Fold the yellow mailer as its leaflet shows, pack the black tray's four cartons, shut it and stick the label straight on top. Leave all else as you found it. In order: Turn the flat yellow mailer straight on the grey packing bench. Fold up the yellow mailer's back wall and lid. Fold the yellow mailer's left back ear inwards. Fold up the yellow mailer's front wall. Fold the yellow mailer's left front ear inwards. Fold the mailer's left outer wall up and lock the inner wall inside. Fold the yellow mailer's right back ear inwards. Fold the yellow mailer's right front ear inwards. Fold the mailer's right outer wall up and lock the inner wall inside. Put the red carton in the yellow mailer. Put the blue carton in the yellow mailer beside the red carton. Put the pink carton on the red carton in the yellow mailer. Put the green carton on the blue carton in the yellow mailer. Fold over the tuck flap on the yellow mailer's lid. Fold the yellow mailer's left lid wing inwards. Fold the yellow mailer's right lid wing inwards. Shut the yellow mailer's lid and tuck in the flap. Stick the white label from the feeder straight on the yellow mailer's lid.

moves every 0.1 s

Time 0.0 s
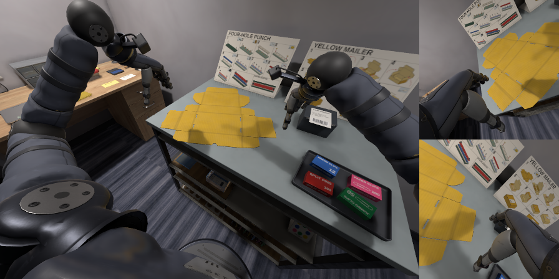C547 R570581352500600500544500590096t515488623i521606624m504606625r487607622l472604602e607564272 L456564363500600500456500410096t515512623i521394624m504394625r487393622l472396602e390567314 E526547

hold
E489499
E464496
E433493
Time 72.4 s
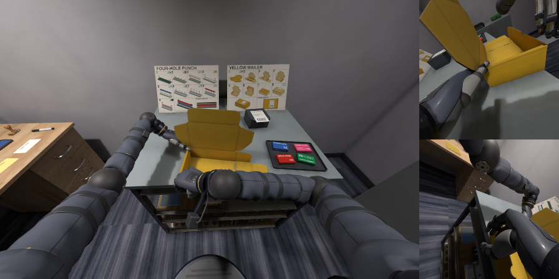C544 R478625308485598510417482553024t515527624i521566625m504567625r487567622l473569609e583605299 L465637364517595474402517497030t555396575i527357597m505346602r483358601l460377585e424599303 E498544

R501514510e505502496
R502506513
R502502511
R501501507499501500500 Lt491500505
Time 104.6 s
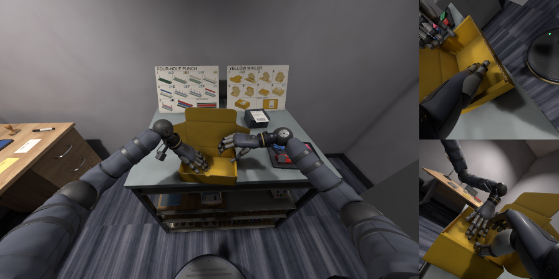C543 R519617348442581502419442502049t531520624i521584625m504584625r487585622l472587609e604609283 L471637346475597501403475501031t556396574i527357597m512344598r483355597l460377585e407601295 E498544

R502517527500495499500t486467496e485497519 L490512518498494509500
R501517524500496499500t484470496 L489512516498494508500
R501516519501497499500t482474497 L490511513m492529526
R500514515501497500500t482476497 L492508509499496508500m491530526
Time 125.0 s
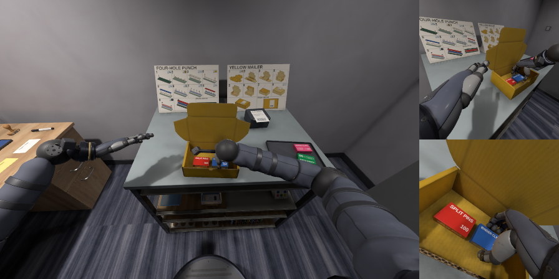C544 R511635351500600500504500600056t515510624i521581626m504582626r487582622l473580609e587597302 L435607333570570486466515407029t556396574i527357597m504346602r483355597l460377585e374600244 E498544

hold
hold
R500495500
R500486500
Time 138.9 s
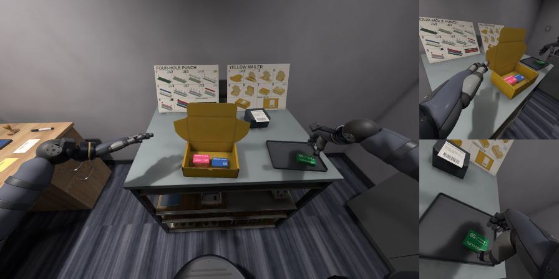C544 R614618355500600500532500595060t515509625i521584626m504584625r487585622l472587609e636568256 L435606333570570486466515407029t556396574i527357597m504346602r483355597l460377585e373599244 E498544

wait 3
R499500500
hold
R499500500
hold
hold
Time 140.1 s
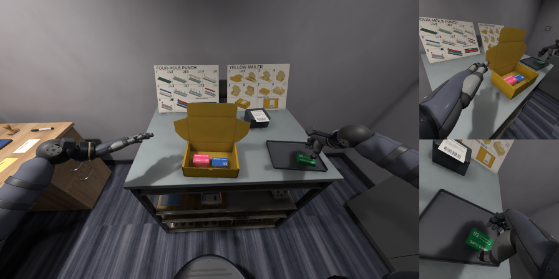C544 R614625355500600500532500595060t515509625i521584626m504584625r487585622l472587609e635570256 L435606333570570486466515407029t556396574i527357597m504346602r483355597l460377585e374599244 E498544

R500529499
R500520500
R500512499
hold
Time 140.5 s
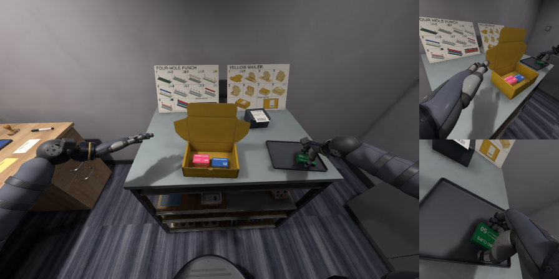C544 R614635354500600500533500595060t515509625i521584626m504584625r487585622l472587609e635572257 L435607333570570486466515407029t556396574i527357597m504346602r483355597l460377585e374600244 E498544

hold
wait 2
Rt500505500i500496500m500496500r500496500l500496500
Rt500506500i500490500m500490500r500490500l500490500
Ri500495500m500495500r500495500l500494500
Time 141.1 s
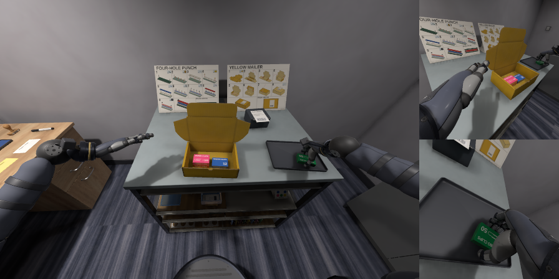C544 R614635354500600500533500595052t515512625i521580626m504580625r487581622l472582609e635572257 L435607333570570486466515407029t556396574i527357597m504346602r483355597l460377585e374600244 E498544

Rt500504500i500495500m500495500r500495500l500496500
Rt500504500i500497500m500497500r500497500l500497500
Rt500504500
Rt500502500m501500500r500494500l500495500
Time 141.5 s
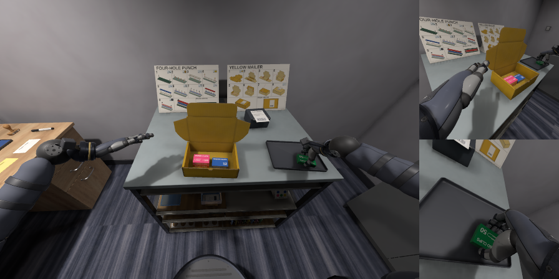C544 R614635354500600500533500595045t515515625i521575626m504575625r487575622l472577609e635572257 L435606333570570486466515407029t556396574i527357597m504346602r483355597l460377585e374600244 E498544

Rt500507499i500497499m500500499
Rt500512498i500495499m500498499r500498499
Rr500498499
Rt500513498i500493499m500496500l500498500
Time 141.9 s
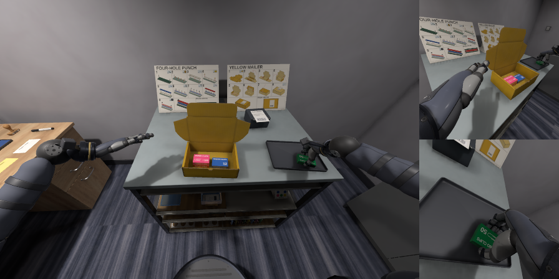C544 R614635354500600500533500595044t516516624i521575625m504575625r487574622l472573609e635572257 L435606333570570486466515407029t556396574i527357597m504346602r483355597l460377585e374600244 E498544

Rr501498500
R500498500
R500489500
R499479500t499512498
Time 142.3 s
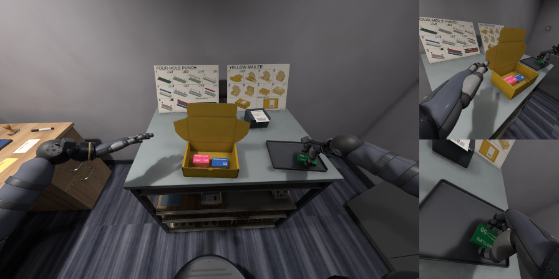C544 R614632354500600500533500595043t516517624i521575625m504575625r488575622l472572609e635571256 L435606333570570486466515407029t556396574i527357597m504346602r483355597l460377585e373600244 E498544

R494473499500499501500
R487471498500496502500
R470473495500491504500
R452478492500487506500
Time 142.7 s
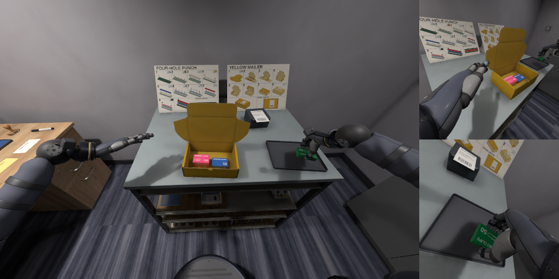C544 R604620353496600500524501597043t515517624i521575625m504575625r488575622l472572609e636569256 L435606333570570486466515407029t556396574i527357597m504346602r483355597l460377585e373600244 E498544

R442484491500486506500
R439487491501486507500
R438490492501486507500
R438492493500487506500
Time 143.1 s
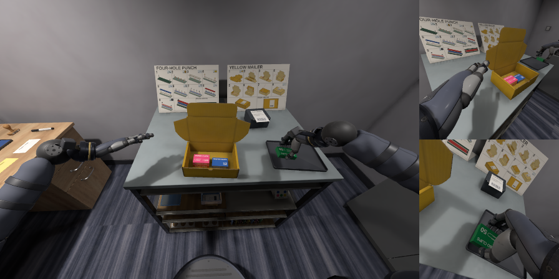C544 R581616349488599499505501600043t515517624i521575625m504575625r488575622l472572609e634572260 L435606333570570486466515407029t556396574i527357597m504346602r483355597l460377585e374600244 E498544

R437494495500490505500e486519528
R436495497500493504500e482521533
R436495500500500503500e473523542
R436496503500507502500
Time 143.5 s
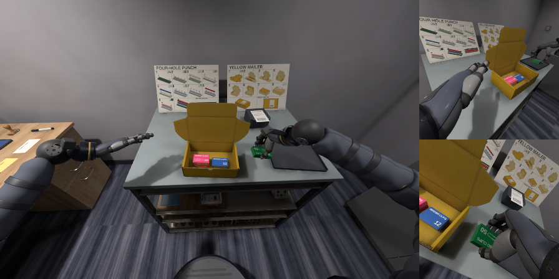C544 R550613348482598498498501600043t515517624i521575625m504575625r488575622l472572609e625581275 L435606333570570486466515407029t556396574i527357597m504346602r483355597l460377585e373599244 E498544

R436497505500511501500
R436498506500511499500
R436500505501507497500
R439502503501503495500e443507541
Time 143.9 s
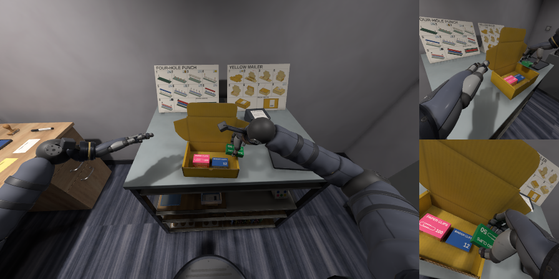C544 R522613350484599501511501599043t515517624i521575625m504575625r488575622l472572609e603590296 L435606333570570486466515407029t556396574i527357597m504346602r483355597l460377585e374599244 E498544

R453503501500500495500
R469502501500499496500
R485501500
hold
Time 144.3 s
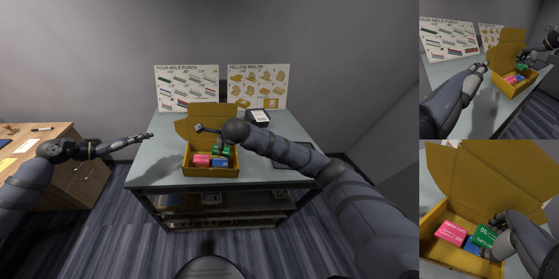C544 R511613351489599501510500599043t515517624i521575625m504575625r488575622l472572609e588591305 L435606333570570486466515407029t556396574i527357597m504346602r483355597l460377585e374599244 E498544

hold
hold
hold
hold
R500503500500498496500
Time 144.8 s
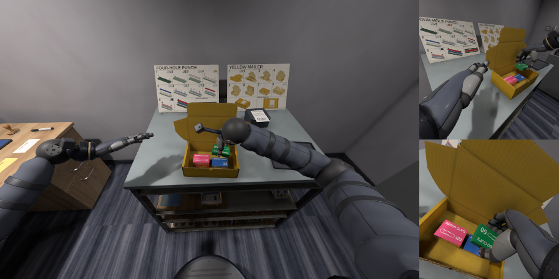C544 R511613351489599501510500599043t515517624i521575625m504575625r488575622l472572609e589591305 L435606333570570486466515407029t556396574i527357597m504346602r483355597l460377585e374599244 E498544

R500508500499496492500
R499516500499496492500
R499523500500497494500
R499527499500498497500
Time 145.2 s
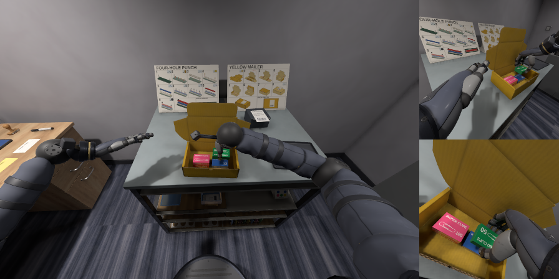C544 R511620351499600500505500600043t515517624i521575625m504575625r488575622l472572609e587592306 L435606333570570486466515407029t556396574i527357597m504346602r483355597l460377585e374599244 E498544

R500526499500499499500
R501520500m501496498r500497499
R500514500
R500507500
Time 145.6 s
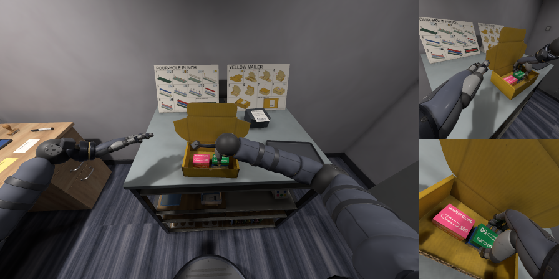C544 R511629351500600500504500600043t515516624i521574625m504575625r488574622l472572609e587595304 L435606333570570486466515407029t556396574i527357597m504346602r483355597l460377585e373599244 E498544

hold
hold
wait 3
Lt514509504i499502502m500501501r500500501
Lt529537517i497506505m500506503r501502502l501500500
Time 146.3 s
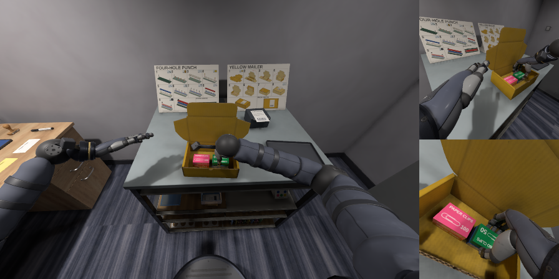C544 R511630351500600500504500600043t515516624i521574625m505575624r488574622l472572609e587596303 L435606333570570486466515407030t558397574i527357597m504347602r483355597l460377585e374599244 E498544

Lt523571533i496510508m500511504r502505504l504499499
Lt489596538i496511508m500516504r504511506l507498499
Lt444602520m500514502r504511505l508498498
Lt437575501
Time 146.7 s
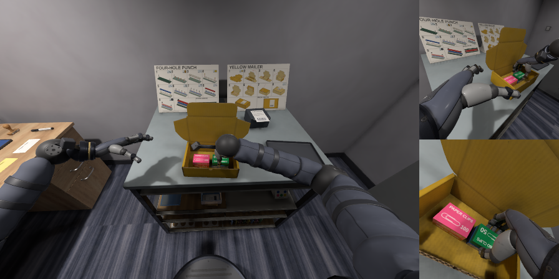C544 R511630351500600500504500600043t515516624i521574625m505575624r488574622l472572609e587596303 L435606333570570486466515407096t562495617i522369606m504364608r486366604l466375583e374599244 E498544

Rt501512498r500499500 Lt457540491m500506500r501503501l503500500
Lt481516491r500501500
Lt493506494
Lt496502497
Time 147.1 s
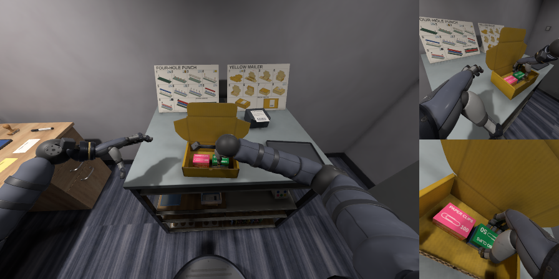C544 R511630351500600500504500600043t516516624i522574625m505575624r488574622l472572609e587596303 L435606333570570486466515407096t517536608i522370607m504370608r487369605l470376585e374599244 E498544

Rt500509499i499495499m500497499 L500499501499500499500t498497503i499505504m500504504r500505504l502504505
Rt500503500i500498500m500499500r500499500 L502498507497499497500t499488509i499513510m500512510r500512510l502511511
R500499500t500499500i500501500m500501500r500501500l500501500 L504496516495497493500t500488509i500512510r500512510l502511511
R500491500t500498500i500502500m500502500r500503500l500503500 L508494531491495488500t500490507i500512509m500512509r500512509l501512510
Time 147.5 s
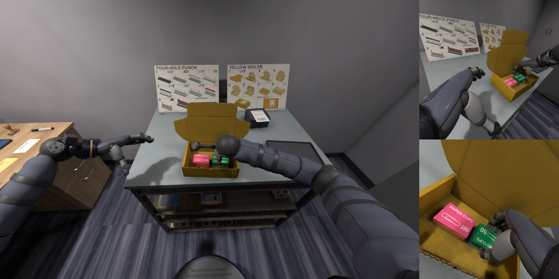C544 R511630351500600500504500600045t516515624i521575625m505575625r487575622l473572609e587596304 L436605336574565484469513406096t515527614i521380615m504379617r487379613l472387596e375601247 E498544

R500480499501500500500t500497500i500504500m500504500r500504500l500504500e500489506 L512492543488494484500t500494504i500512508m500512508r500513508l500511508
R499464497507498500500t500496500i500504500m500504500r500505500l500505500e503483507 L515491550488494483500t500496502i500513507m500512507r500513506l500514509
R499453495514496500500t500489500i500512500m500512500r500513500l500517499 L517493552489494485500t500496502i500514506m500513504r500513504l500511506
R498454494521495500500t500483500i500519500m500519501r500519500l500522496 L519495552492495489500t500495503i500513503m500513502r500512502l500508504
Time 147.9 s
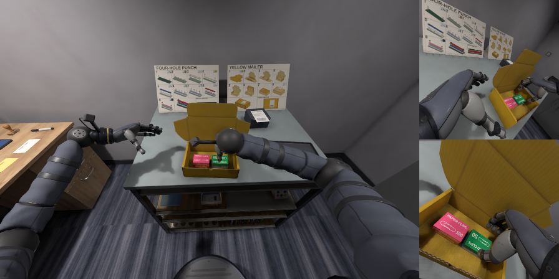C544 R511616350500599511501489599056t516510624i521581626m504581625r487582622l472580610e588590306 L443601356588543481478502402096t515520619i521395624m504394625r488394621l472402605e385606266 E498544

R498462494527496501500t500477498i500521499m500524500r500521500l500523493 L520496551494496492500t500492504i500509501m500512500r500512501l501507503
R498469495529496501500t500484498i500515499m500518500l500515494 L520498550496497495500t500492504i500511500m500512500r500512500l501507503
R497473495530495501500r500509499e510498496 L519500547t500488503i500511500m499512500r500511500l500509502
R497473496530495502500i500505499r500506499e509498496 L515501536t500489502i500511500m499512500r500511500l500510501
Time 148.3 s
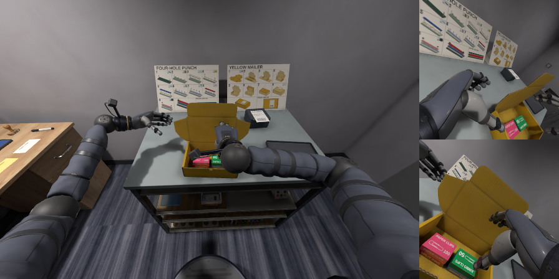C544 R509601349497586550495450586096t516489623i521603625m504605625r487603622l472603603e592588305 L451600378592534481481497402086t515510623i521410626m504409625r488410622l473411609e399603285 E498544

R496472497530496502500e508499497 L510502522t500490501i500511500m500511500r500511500l500505500
R496469500530497502500r500502500e505499498 L504502510t500487500i500504500m500505500r500505500l500503500
R496467504529498502500l499502499e503500498 Lt500488500i500504500m500504500r500504500
R497473508524500502500e500499500 Lt500489500
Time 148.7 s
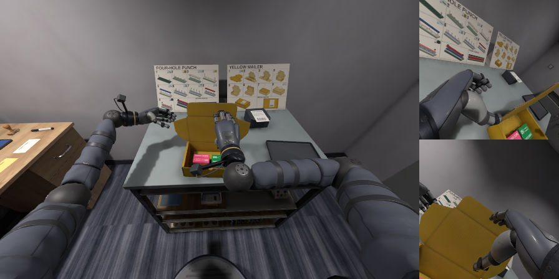C544 R508586351491556582494417556096t516488623i522606624m504606625r487607621l473603603e594588304 L454600384592534482482498402061t515495624i521419626m504419625r488419622l472417609e403601291 E498544

R498481508517501502500 Lt500498500i500503500l500501500
R499490505509500501500 L500500500t501485499i500510499m500505499
R500497502503500501500 Lt500499500i500501500m500501500
Lt501485498i500506499m500503499
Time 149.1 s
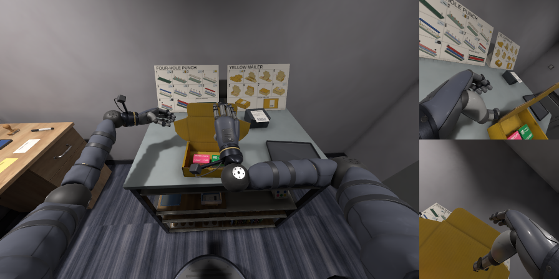C544 R507580353491542590496409542096t516488623i522606624m504606625r487607621l472605602e594588304 L454601384592534482482498402044t516484624i521426625m504423625r488420622l472418609e403601290 E498544

Lt499502500i500495500m500497500
R500500500 Lm500498500
hold
hold
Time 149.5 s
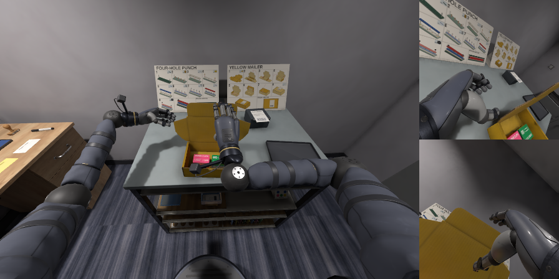C544 R507580353491542590496409542096t516488623i522606624m504606625r487607621l472605602e594588304 L454600384592535483482498402049t515485624i521421625m504421625r488420622l472418609e403601290 E498544

Lt500501500
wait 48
R500499501
R500497509
R501495519
R501496528e501491503
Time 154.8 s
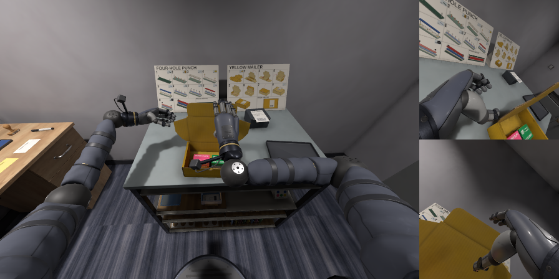C544 R507579357491542590496409542096t516488623i522606624m504606625r487607621l472605602e594587305 L454600384592535483482498402050t515485624i521421625m504421625r488420622l472418609e403601291 E498544

R502499533e502491503
R501503526e500496502
R501508513
R500511495
